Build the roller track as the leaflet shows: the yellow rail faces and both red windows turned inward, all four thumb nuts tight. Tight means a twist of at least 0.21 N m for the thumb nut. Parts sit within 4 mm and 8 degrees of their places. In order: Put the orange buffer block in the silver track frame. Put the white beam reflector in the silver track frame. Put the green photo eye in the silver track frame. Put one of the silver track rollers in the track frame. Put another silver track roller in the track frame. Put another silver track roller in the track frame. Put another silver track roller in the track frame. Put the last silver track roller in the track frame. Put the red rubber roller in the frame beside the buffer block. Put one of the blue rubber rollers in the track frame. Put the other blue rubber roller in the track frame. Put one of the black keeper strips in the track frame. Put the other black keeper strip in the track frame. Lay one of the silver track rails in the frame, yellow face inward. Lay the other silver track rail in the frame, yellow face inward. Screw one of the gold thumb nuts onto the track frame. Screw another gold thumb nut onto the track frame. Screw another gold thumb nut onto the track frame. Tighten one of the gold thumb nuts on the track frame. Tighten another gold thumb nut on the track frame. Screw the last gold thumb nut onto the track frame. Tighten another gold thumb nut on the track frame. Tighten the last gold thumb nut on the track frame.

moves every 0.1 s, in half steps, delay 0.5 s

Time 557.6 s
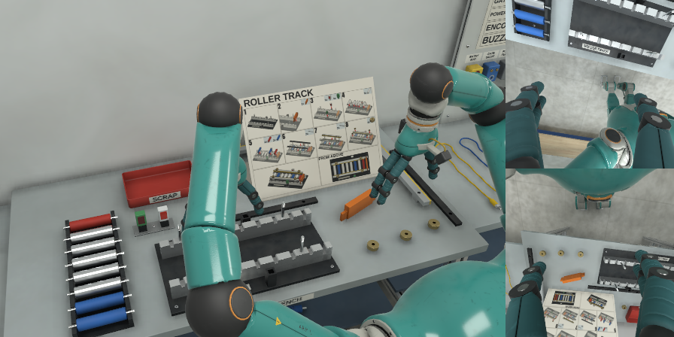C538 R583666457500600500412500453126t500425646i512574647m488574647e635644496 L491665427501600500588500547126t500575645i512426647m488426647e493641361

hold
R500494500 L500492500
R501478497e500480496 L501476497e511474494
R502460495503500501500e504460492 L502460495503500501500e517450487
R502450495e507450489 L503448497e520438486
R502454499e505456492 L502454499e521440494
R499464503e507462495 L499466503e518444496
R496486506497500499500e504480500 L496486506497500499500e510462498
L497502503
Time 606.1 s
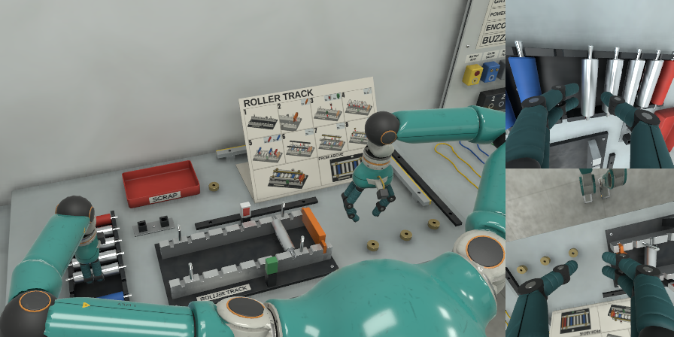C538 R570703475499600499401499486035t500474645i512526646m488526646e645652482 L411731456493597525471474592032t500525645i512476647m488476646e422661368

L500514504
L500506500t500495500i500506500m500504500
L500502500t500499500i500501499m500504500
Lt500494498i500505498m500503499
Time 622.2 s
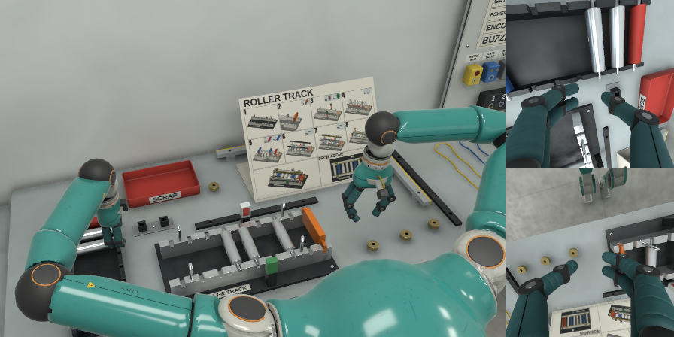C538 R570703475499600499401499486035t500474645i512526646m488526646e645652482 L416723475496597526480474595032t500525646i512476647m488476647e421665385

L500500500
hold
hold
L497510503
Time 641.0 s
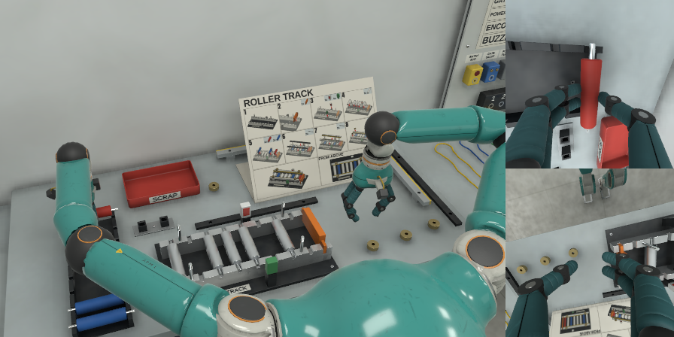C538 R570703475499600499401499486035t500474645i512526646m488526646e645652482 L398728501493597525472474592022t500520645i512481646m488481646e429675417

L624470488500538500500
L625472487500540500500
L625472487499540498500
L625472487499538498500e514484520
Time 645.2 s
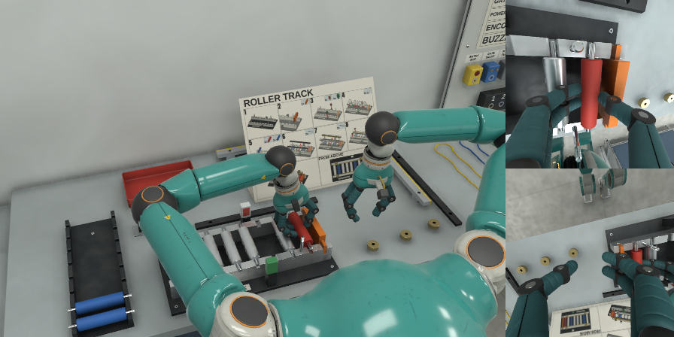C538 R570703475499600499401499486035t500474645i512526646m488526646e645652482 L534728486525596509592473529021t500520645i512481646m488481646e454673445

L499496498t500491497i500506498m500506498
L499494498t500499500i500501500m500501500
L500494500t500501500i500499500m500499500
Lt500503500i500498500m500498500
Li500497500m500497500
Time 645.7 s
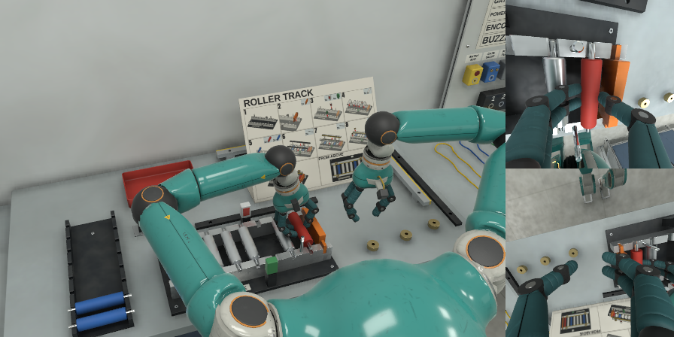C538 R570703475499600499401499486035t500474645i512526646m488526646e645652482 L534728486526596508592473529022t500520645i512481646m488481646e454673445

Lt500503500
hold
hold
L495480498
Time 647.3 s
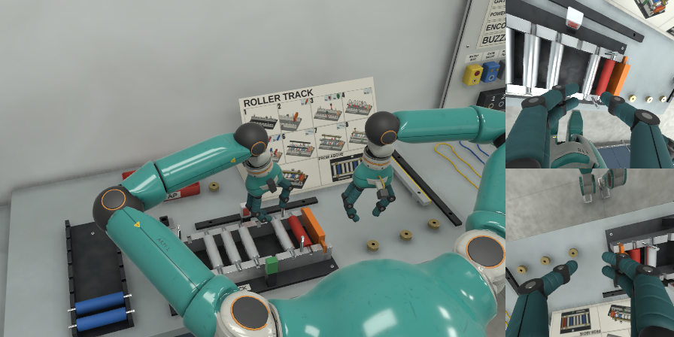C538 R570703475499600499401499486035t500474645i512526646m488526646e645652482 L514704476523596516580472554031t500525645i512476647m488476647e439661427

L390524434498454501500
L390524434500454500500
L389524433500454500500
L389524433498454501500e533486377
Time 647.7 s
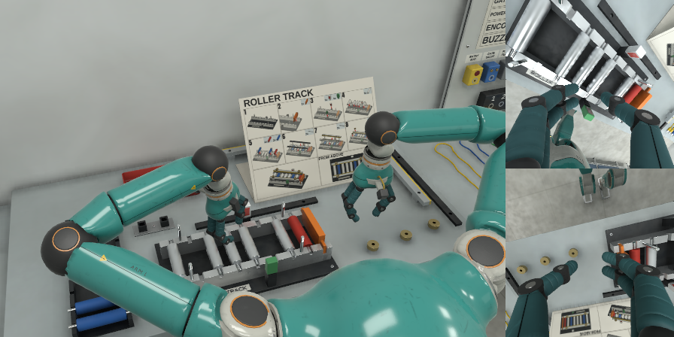C538 R570703475499600499401499486035t500474645i512526646m488526646e645651482 L487707460514596523551473582032t500525645i512476647m488476647e423659392

L392524434498454501500e537490394
L391526436500454500500e542490407
L391530436498456501500e540488425
L395540441498464501500
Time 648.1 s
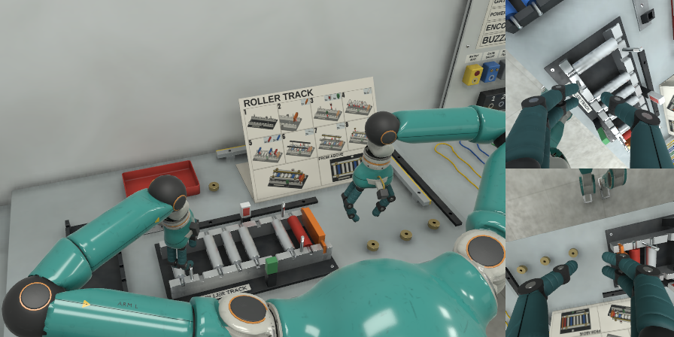C538 R570703475499600499401499486035t500474645i512526646m488526646e645651482 L463713446506596526520473594032t500525645i512476647m488476647e424656361

L403546451498474501500
L431550470498484501500
L464544490
L487526499
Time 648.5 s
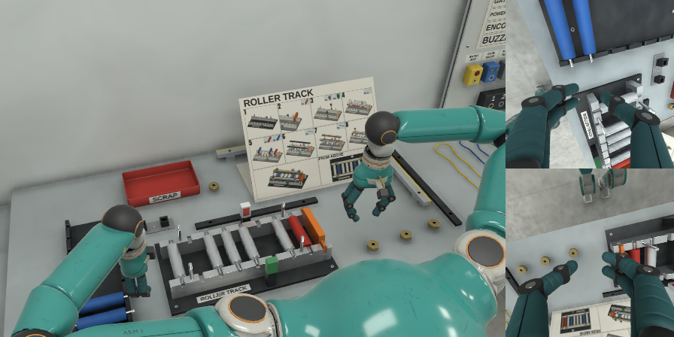C538 R570703475499600499401499486035t500474645i512526646m488526646e645652482 L439718432497596526486474595032t500525645i512476647m488476647e433653341

hold
L500500500
hold
hold
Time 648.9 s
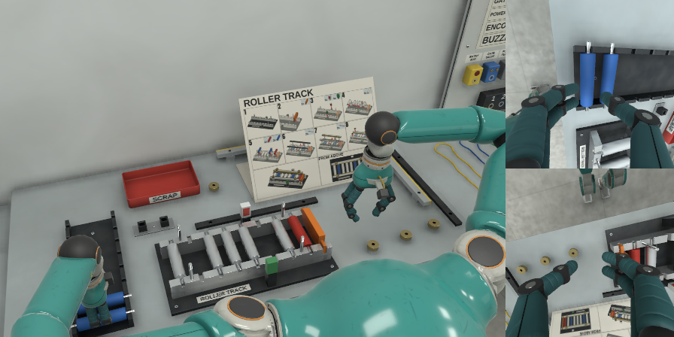C538 R570703475499600499401499486035t500474645i512526646m488526646e645652482 L421728423493597525470475592032t500525645i512476647m488476647e436652337

hold
L506508504501500502500
L510518505
L508524505
L500524506
L498524507
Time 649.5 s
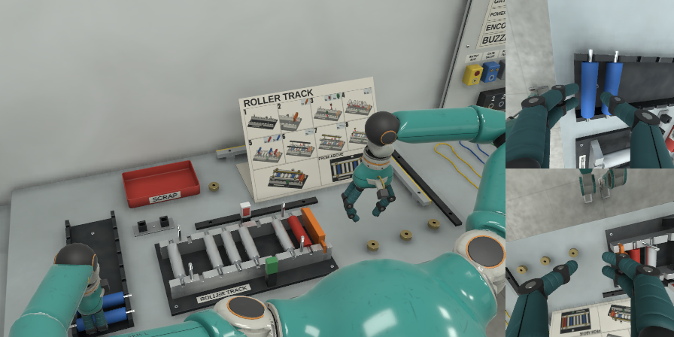C538 R570703475499600499401499486035t500474645i512526646m488526646e645652482 L420730423493597524470474592032t500525645i512476647m488476647e436652338

L498522505t500497500i500505500m500504500
L499514503t500496500m500505500
L499508503t500496500i500505500m500505500
Lt500496501i500501500m500504500
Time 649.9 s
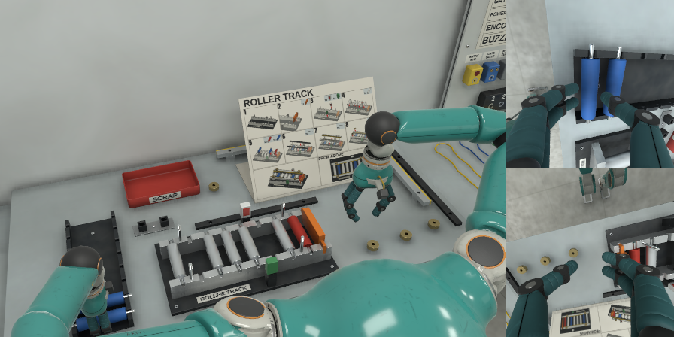C538 R570703475499600499401499486035t500474645i512526646m488526646e645652482 L422734424492597525470474592032t500525645i512476647m488476647e434652340

Lt500496499i500505499m500504499
Lt500490496i500510497m500509497
Lt500486493i500513495m500512495
Lt500487495
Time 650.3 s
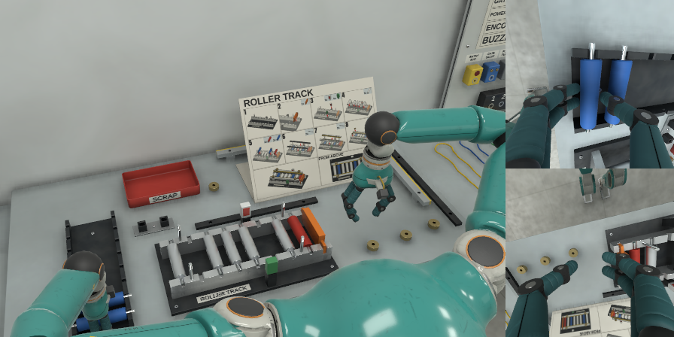C538 R570703475499600499401499486035t500474645i512526646m488526646e645652482 L421738425492597525470474592026t500522645i512479647m488479647e433652342

L500500500t500485495i500514496m500513496
hold
hold
hold
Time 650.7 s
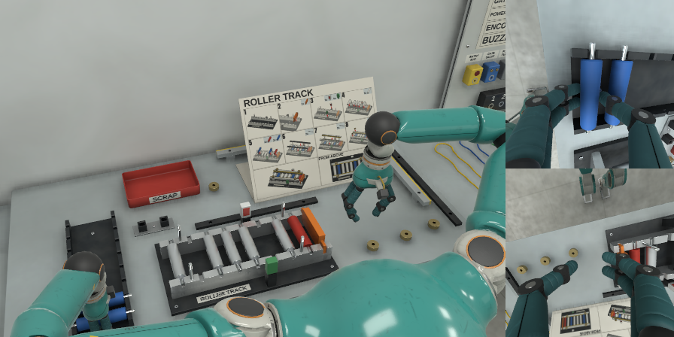C538 R570703475499600499401499486035t500474645i512526646m488526646e645652482 L421738425492597525470474592023t500520645i512480647m488480647e433652342

L500480500e504506488
L500456500
L503434503500504500500
L511418507500508500500
L533406520496524500500
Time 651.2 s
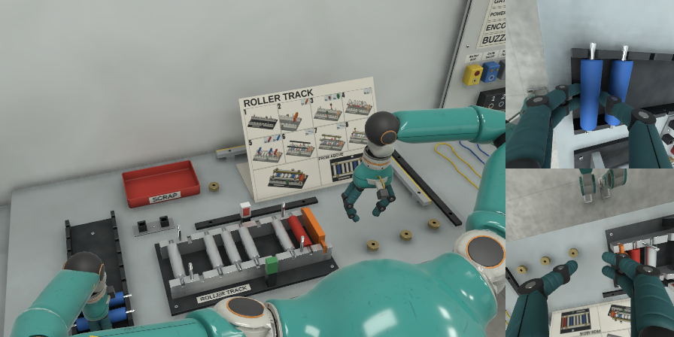C538 R570703475499600499401499486035t500474645i512526646m488526646e645652482 L421738425492597525470474592022t500520645i512481647m488481647e433652342

L558404536493542498500t500486495i500512496m500511497
L584426552491556499500
L600454563489560500500
L609478568489558500500t500487495m500511496
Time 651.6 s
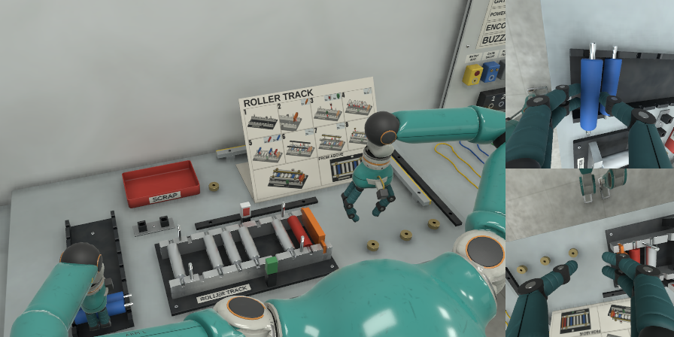C538 R570703475499600499401499486035t500474645i512526646m488526646e645652482 L422728425492597525472474592022t500520645i512481647m488481647e435652338

L611494569490554502500i500511496
L613502569493552503500m500510496
L613502569493552503500e485516647
L613502569493552503500e504508652
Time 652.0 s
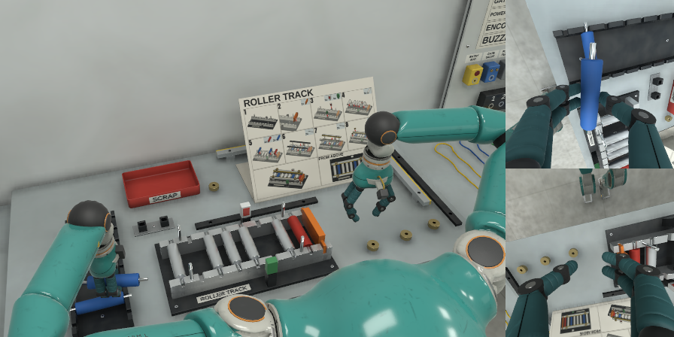C538 R570703475499600499401499486035t500474645i512526646m488526646e645652482 L436710434500598521504479598022t500520645i512481647m488481647e429654350

L614502570493550505500
L615506568493550505500
L615504568496552506500
L614512566496554506500
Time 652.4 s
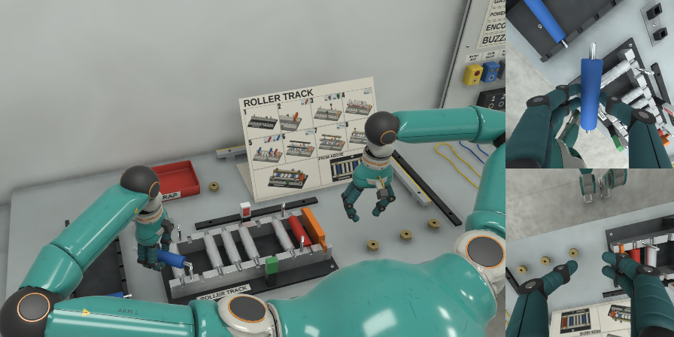C538 R570703475499600499401499486035t500474645i512526646m488526646e645652482 L460709448506599513543486589022t500520645i512481647m488481647e422659380

L612520565496552506500e581512625
L602542560496546508500t500486495i500512496m500511497e582516606
L588558552498536507500e577526586
L555562533501522502500e547534551
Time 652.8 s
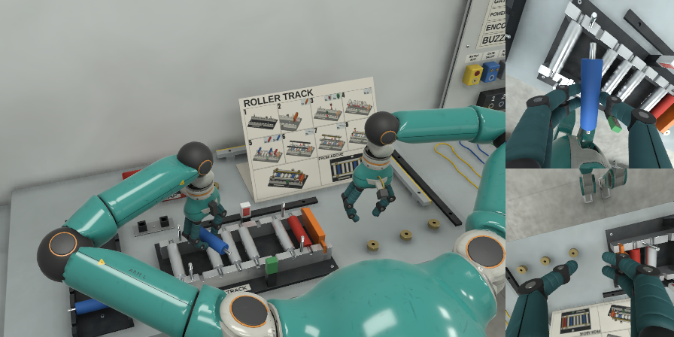C538 R570703475499600499401499486035t500474645i512526646m488526646e645652482 L485709463505600505574493567022t500520645i512481647m488481646e430661414

L522554513e513528517
L503532503
hold
L500500500500500500500
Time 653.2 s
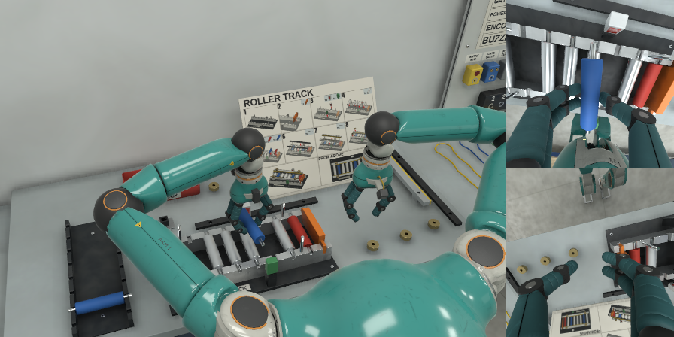C538 R570703475499600499401499486035t500474645i512526646m488526646e645652482 L505714475501600500592499539022t500520645i512481647m488481647e443664433

hold
hold
L499500498
hold
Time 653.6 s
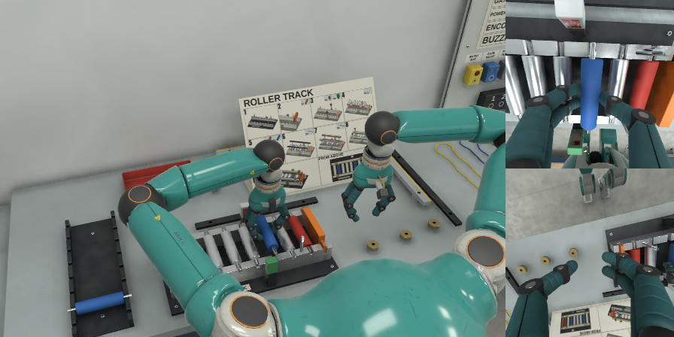C538 R570703475499600499401499486035t500474645i512526646m488526646e645651482 L513725479500600500595500530022t500520645i512481647m488481647e449669440

hold
Lt500487495i500511496m500510496
L500504500500498500500
L499506498
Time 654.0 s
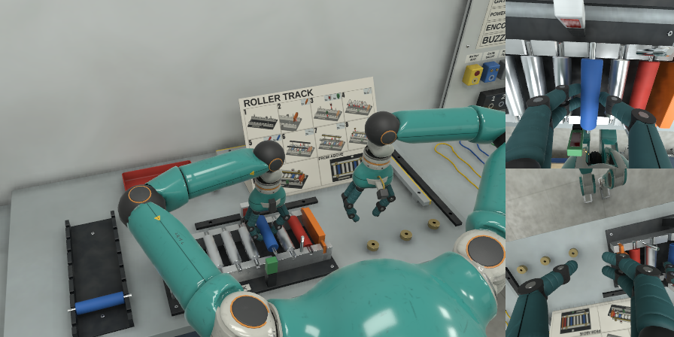C538 R570703475499600499401499486035t500474645i512526646m488526646e645651482 L513725479500600500595500530022t500520645i512481647m488481647e449669440

L501508497
L501508497500498500500
L501510497t500486495i500512496m500511497
L500508500
L500508500
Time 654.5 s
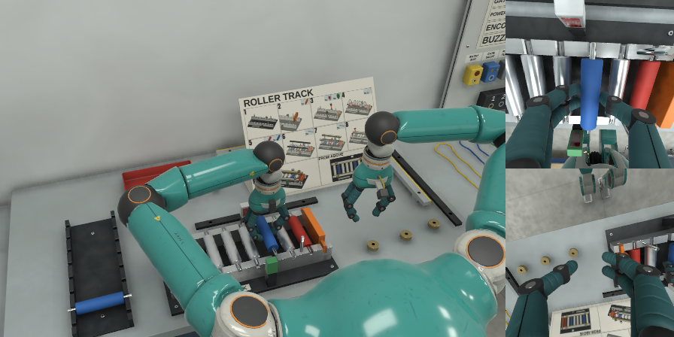C538 R570703475499600499401499486035t500474645i512526646m488526646e645651482 L513726479500600500595500531022t500520645i512481647m488481647e449669440

L500510500
L500510500
L500508500
L500508500
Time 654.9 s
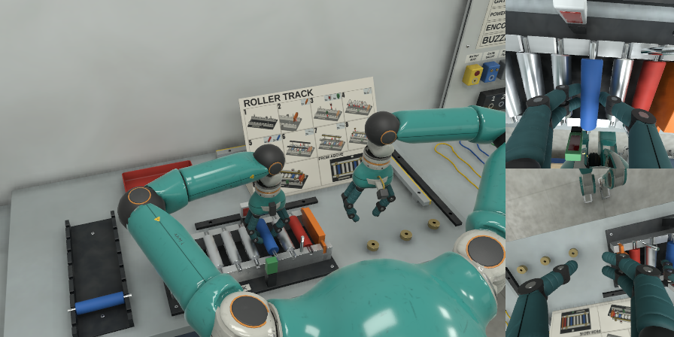C538 R570703475499600499401499486035t500474645i512526646m488526646e645651482 L513728479500600500595500531022t500520645i512481647m488481647e449670440

L500508500
L500506500
hold
hold
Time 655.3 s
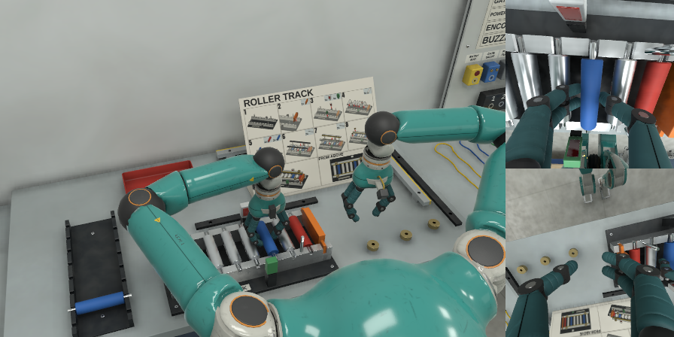C538 R570703475499600499401499486035t500474645i512526646m488526646e645651482 L513730479500600500595500531022t500520645i512481647m488481647e449672440

L498500501
hold
hold
L499500498
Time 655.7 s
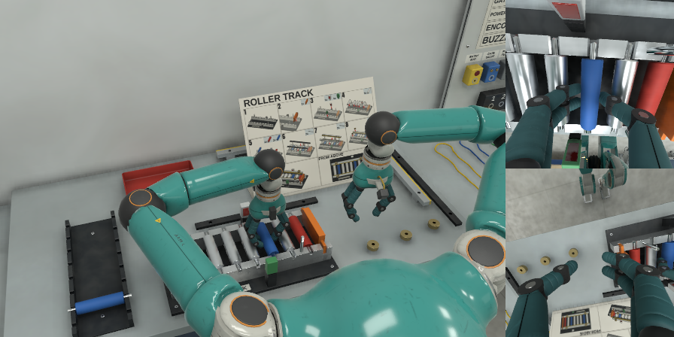C538 R570703475499600499401499486035t500474645i512526646m488526646e645651482 L513731479500600500595500531022t500520645i512481647m488481647e449672440

hold
hold
Lt500488496i500510497m500509497
L500498500t500494498i500505498m500504498
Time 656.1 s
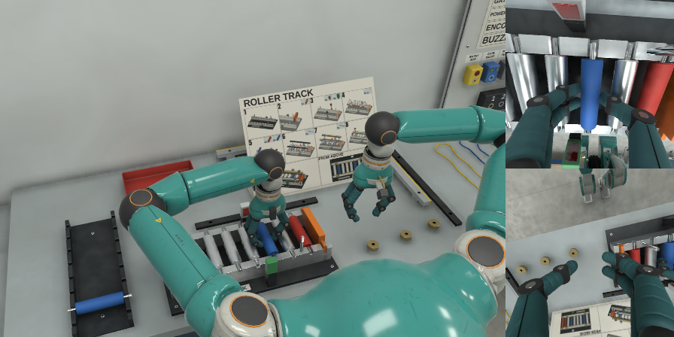C538 R570703475499600499401499486035t500474645i512526646m488526646e645651482 L513731479500600500595500531022t500520645i512481647m488481647e449672440

L500494500t500501500i500499500m500499500
Lt500501500i500498500m500498500
L500496500t500502500i500497500m500498500
Lt500503500i500497500m500497500
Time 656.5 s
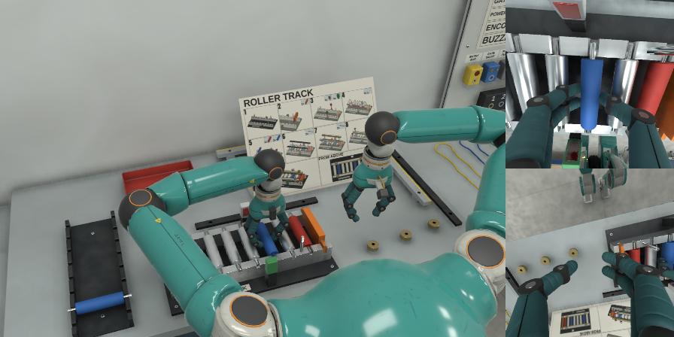C538 R570703475499600499401499486035t500474645i512526646m488526646e645651482 L513731479500600500595500531022t500521645i512481647m488481647e449672440

Li500496500m500496500
Lt500501500i500498500m500497500
hold
Li500499500
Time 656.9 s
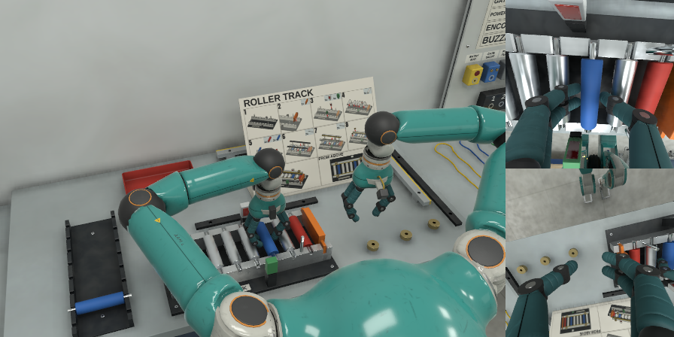C538 R570703475499600499401499486035t500474645i512526646m488526646e645651482 L513730479500600500595500531027t500523646i512479647m488479647e449672440

L500494500
L499476498
L497452499
L492430496500496500500
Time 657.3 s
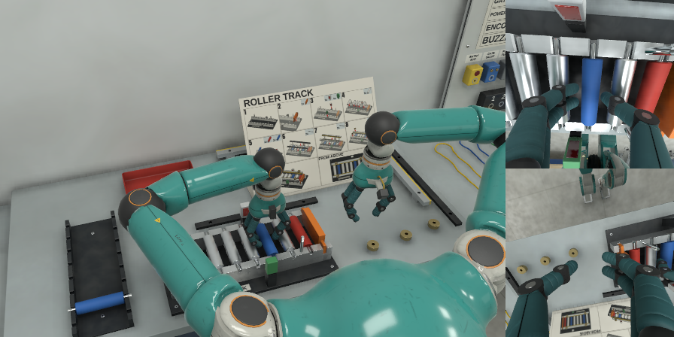C538 R570703475499600499401499486035t500474645i512526646m488526646e645651482 L513730479500600500595500531031t500525646i512476647m488476647e449672440

L477418489498482501500
L448418477499460498500
L421434466499442498500
L400464456500436500500
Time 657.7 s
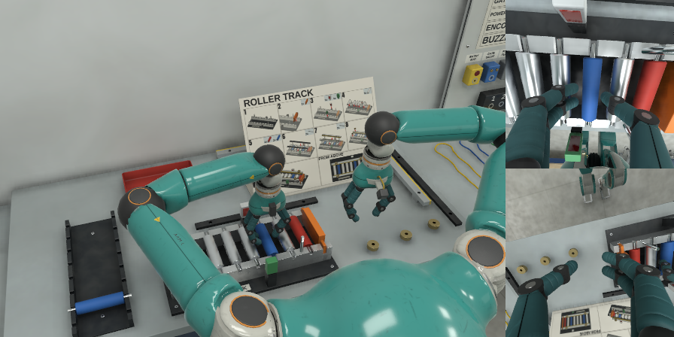C538 R570703475499600499401499486035t500474645i512526646m488526646e645651482 L513725479500600500595500531032t500525646i512476647m488476647e449669440

L392494451500436500500e431486402
L389514450498442501500
L389522450498446501500
L390528452498450501500
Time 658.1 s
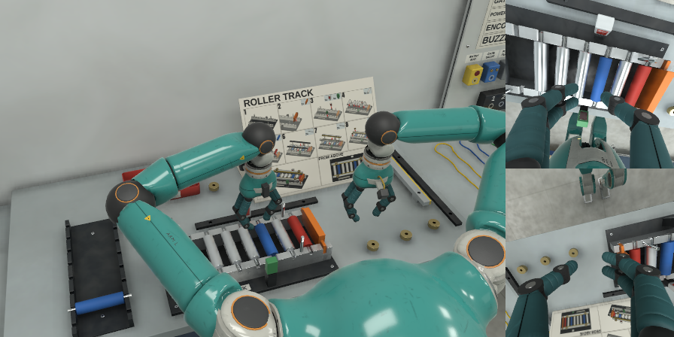C538 R570703475499600499401499486035t500474645i512526646m488526646e645651482 L503708474501600500583499555032t500525646i512476647m488476647e442661431

L388530452500450500500
L390530452500450500500
L389528450498450501500
L390528452498450501500
